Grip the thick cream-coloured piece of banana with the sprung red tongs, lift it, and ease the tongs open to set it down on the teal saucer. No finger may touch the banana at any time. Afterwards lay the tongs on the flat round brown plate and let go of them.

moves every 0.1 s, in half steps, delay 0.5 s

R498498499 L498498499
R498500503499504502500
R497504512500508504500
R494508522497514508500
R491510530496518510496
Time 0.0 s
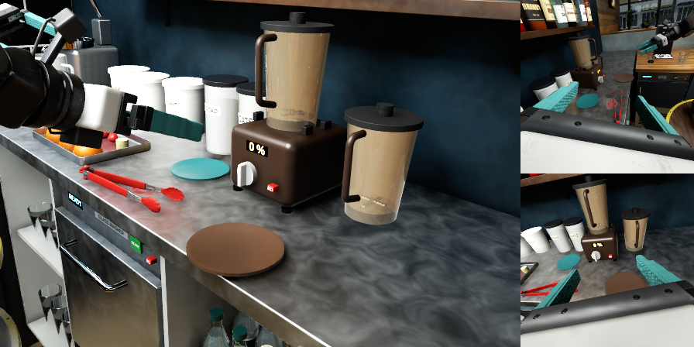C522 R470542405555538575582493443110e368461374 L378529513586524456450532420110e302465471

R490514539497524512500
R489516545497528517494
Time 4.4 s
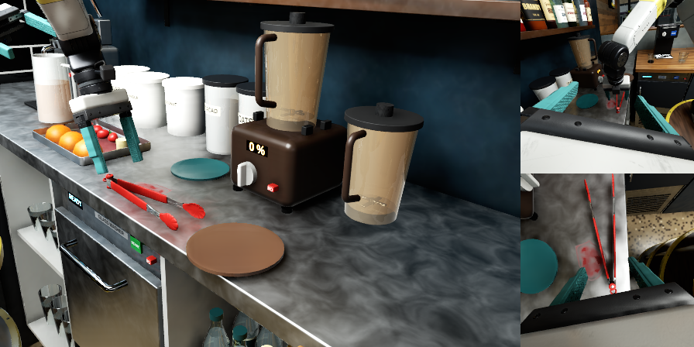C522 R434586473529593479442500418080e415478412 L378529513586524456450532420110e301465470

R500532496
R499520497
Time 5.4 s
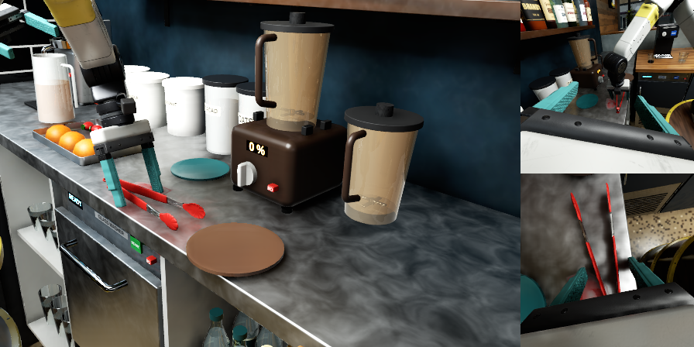C522 R444598463527593477436500423080e420481409 L378529513586524456450532420110e301465470

R499498497501500498461
hold
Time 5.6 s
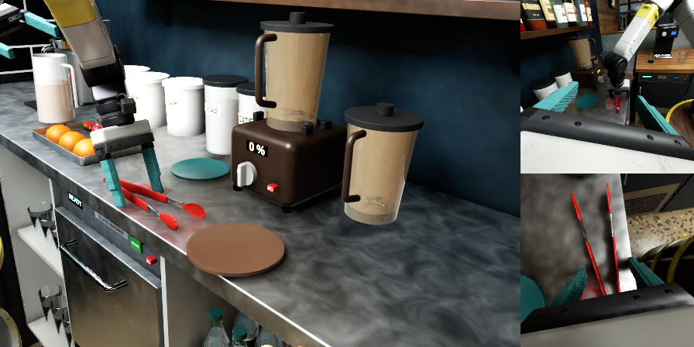C522 R444598463527593477436500423080e420481409 L378529513586524456450532420110e301465470

hold
hold
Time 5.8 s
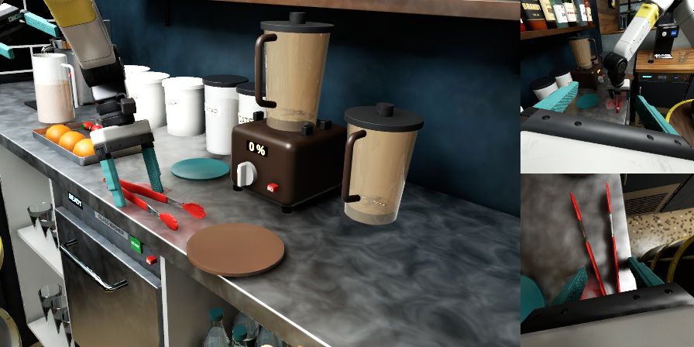C522 R444598463527593477436500423076e420481409 L378529513586524456450532420110e301465470

hold
hold
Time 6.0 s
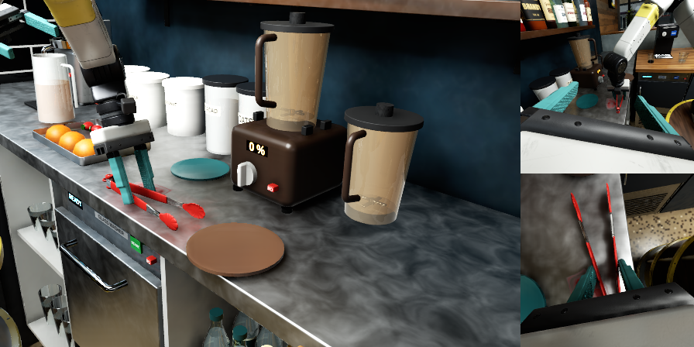C522 R444598463527593477436500423041e420481409 L378529513586524456450532420110e301465470

R501496498
R502484497
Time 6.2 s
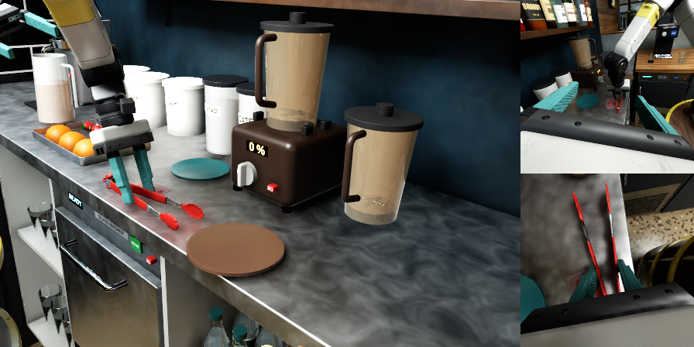C522 R444598463528593477436500423041e420481409 L378529513586524456450532420110e301465470

R504468493
R509452489e490486475
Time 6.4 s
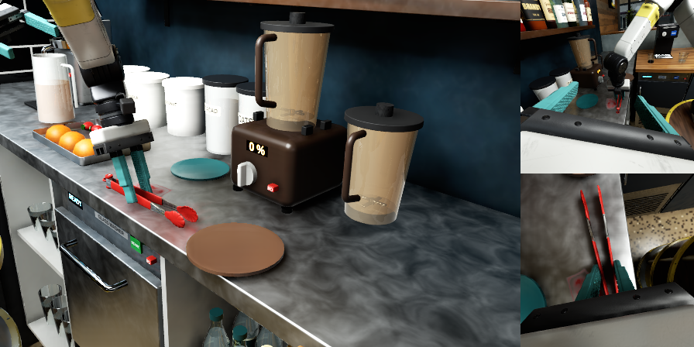C522 R444598463528593477436500423027e420481409 L378529513586524456450532420110e301465470

R516438486
R519430481
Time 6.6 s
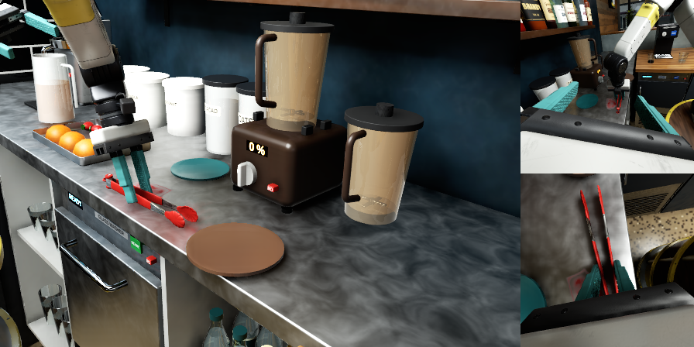C522 R444598463528593477436500423027e420481409 L378529513586524456450532420110e301465470

R522426480
R517426484500498500500
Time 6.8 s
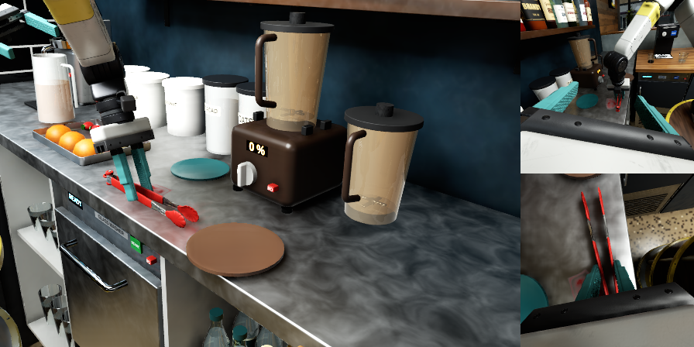C522 R445596463528593477436500423027e420480408 L378529513586524456450532420110e301465470

R511428493500492500500
R503442507498484499500
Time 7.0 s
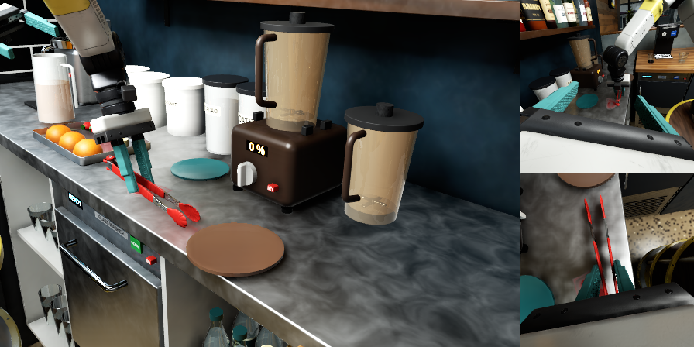C522 R446591462528593477436501423027e418478405 L378529513586524456450532420110e301465470

R496458518498476499500
R488476528500470500500
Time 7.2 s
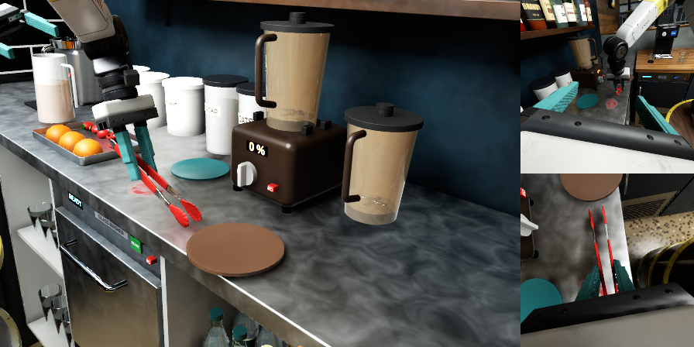C522 R448583460528593477436501423027e415475401 L378529513586524456450532420110e301465470

R487486532500464500500
R486492534500462500500
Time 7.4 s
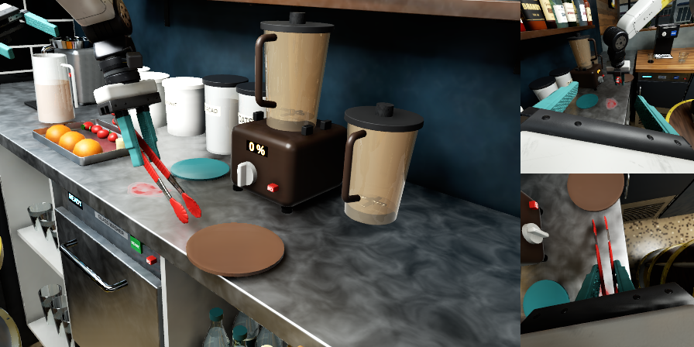C522 R450575458528593478437501422027e411473398 L378529513586524456450532420110e301465470

R485492535500462500500
R485492535500462500500
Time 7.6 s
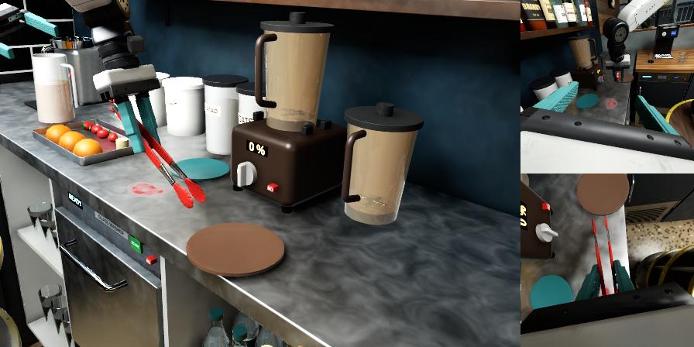C522 R450569460530593480443500418027e408471396 L378529513586524456450532420110e301465470

R485494535500462500500e509504501
R484494533500462500500e510504499
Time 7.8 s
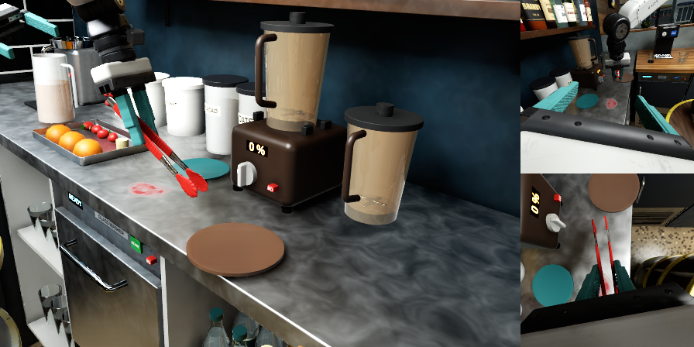C522 R449567463532593484453500412027e406470396 L378529513586524456450532420110e301465470

R484492533501462498500
R483490534501462498500
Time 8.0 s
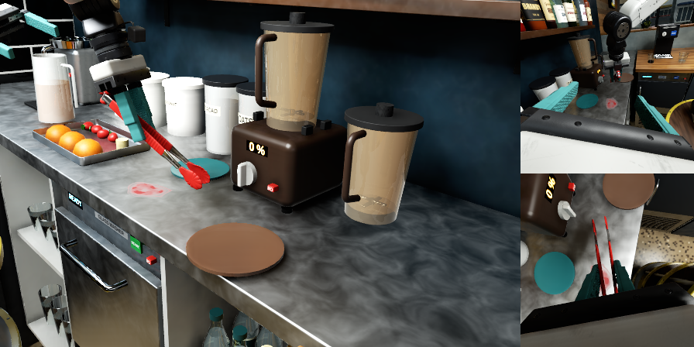C522 R448566467534593488467500406027e406470396 L378529513586524456450532420110e302465470

R485492535500462500500
R485492535500462500500
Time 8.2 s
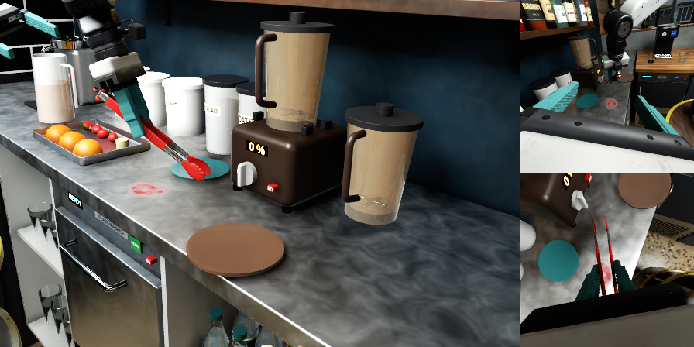C522 R446566472535593493481500402027e405470396 L378529513586524456450532420110e301465470

R483492534502462501500
R481492531502464501500
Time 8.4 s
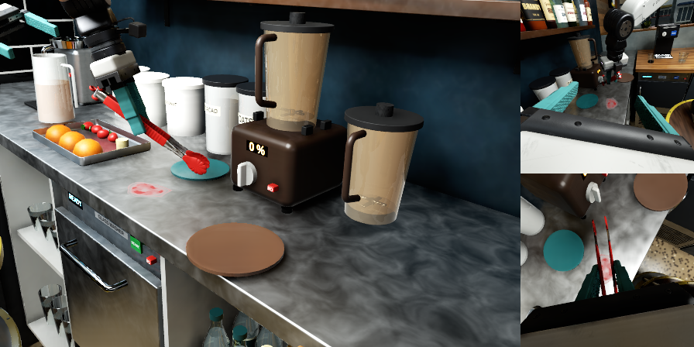C522 R444565476536593498495500400027e406470396 L378529513586524456450532420110e301465470

R479492530500464500500
R476492527500462500500
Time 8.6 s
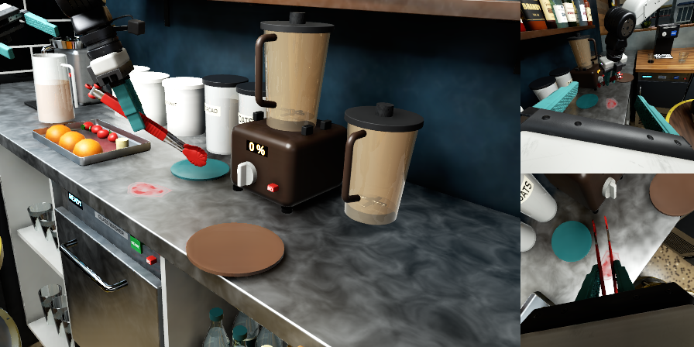C522 R443564480536593503510500400027e406470395 L378529513586524456450532420110e301465470

R474492526500462500500
R472492523500462500500e517508496
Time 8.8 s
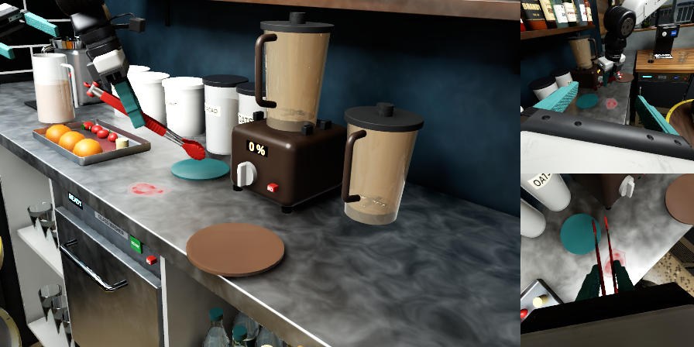C522 R441564484535593508524500403027e407470396 L378529513586524456450532420110e301465470

R470492522500462500500e518508494
R471492520500462500500e518508494
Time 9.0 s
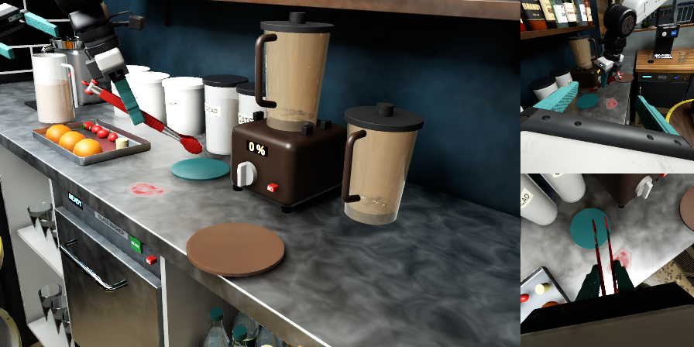C522 R439563487533593513537500407027e407471395 L378529513586524456450532420110e301465470

R469492521500462500500
R469492521500462500500
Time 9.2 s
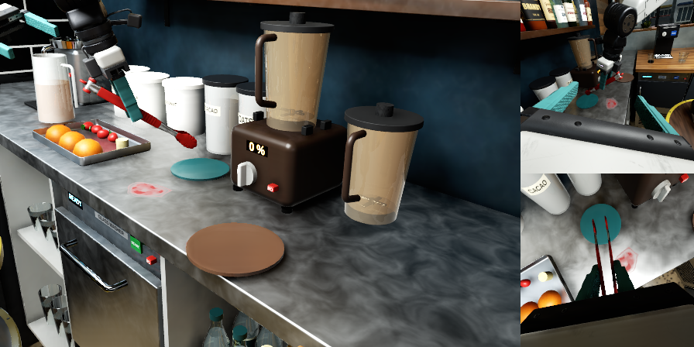C522 R437563490531593518551500414027e408471395 L378529513586524456450532420110e301465470

R469492521502462501500
R471492520502462501500
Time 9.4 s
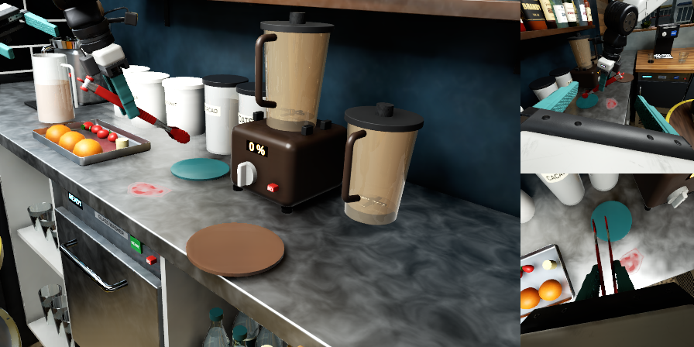C522 R434562493528594522563499422027e409471395 L378529513586524456450532420110e301465470

R471492520500462500500
R470492519500462500500
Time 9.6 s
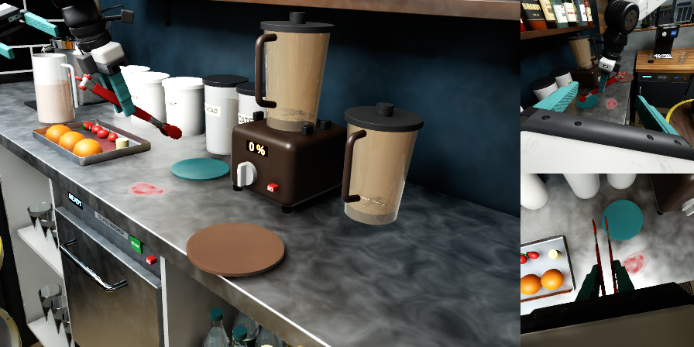C522 R430561496524594525573499432027e411472394 L378529513586524456450532420110e301465470

R467492519500462500506
R470494519499464502500
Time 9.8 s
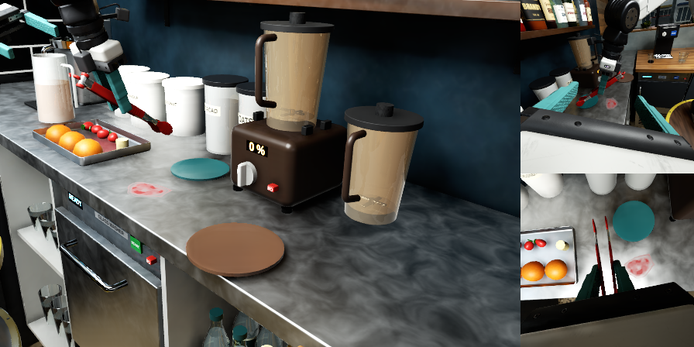C522 R427561498520594528582499443027e413473394 L378529513586524456450532420110e301465470

R471496520499464502500
R475508518500470500500
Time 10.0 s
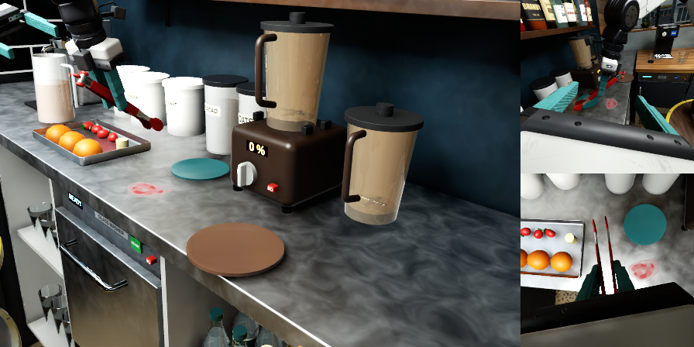C522 R424560501516594531590500456027e415475394 L378529513586524456450532420110e301465470

R480518513500476500497
R486526510500486500500
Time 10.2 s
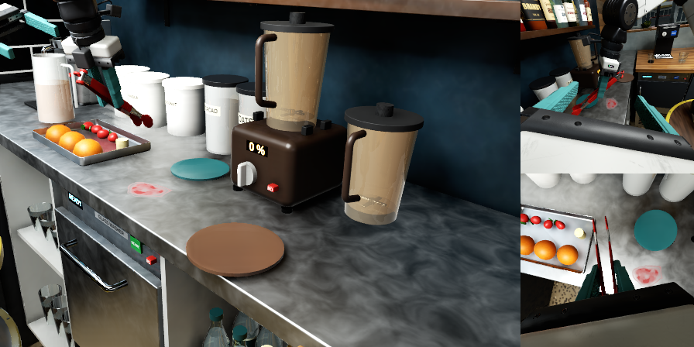C522 R421559503511594533595500469027e418477394 L378529513586524456450532420110e301465470

R494526506502494501500
R497516501503498499496
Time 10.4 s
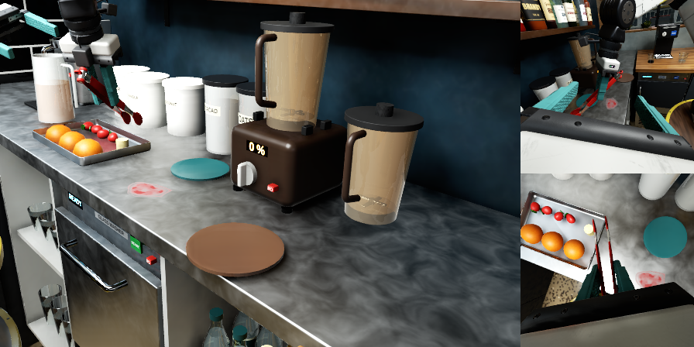C522 R417559505506594533599500483029e422479396 L378529513586524456450532420110e301465470

R499504497500500500509
R498498496500500500500
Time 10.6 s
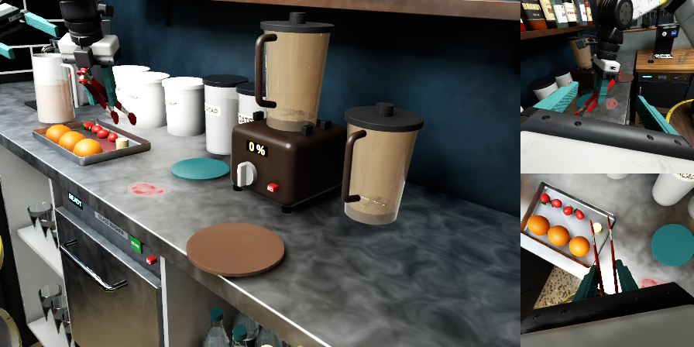C522 R415560507502594534600500494034e425482398 L378529513586524456450532420110e301465470

hold
hold
